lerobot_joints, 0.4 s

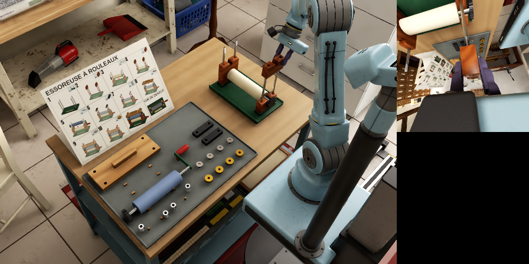R joints 22 20 -22 108 3 92 6, 410 -192 248, 2 50 -86, -100 3 -1, 25. Torso joints 498. Base. Camera -168 756 1168, 45 -43 -78, -69 -72 0
{"j1.pos": 22.2, "j2.pos": 20.5, "j3.pos": -22.4, "j4.pos": 108.0, "j5.pos": 2.8, "j6.pos": 92.1, "j7.pos": 6.2, "grip.pos": 35, "t1.pos": 497.7, "forward.pos": 0.0, "left.pos": 0.0, "turn_left.pos": 0.0}

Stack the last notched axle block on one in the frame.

{"j1.pos": 22.4, "j2.pos": 22.8, "j3.pos": -22.4, "j4.pos": 110.3, "j5.pos": 6.0, "j6.pos": 87.5, "j7.pos": 5.3, "grip.pos": 0, "t1.pos": 497.7, "forward.pos": 0.0, "left.pos": 0.0, "turn_left.pos": 0.0}
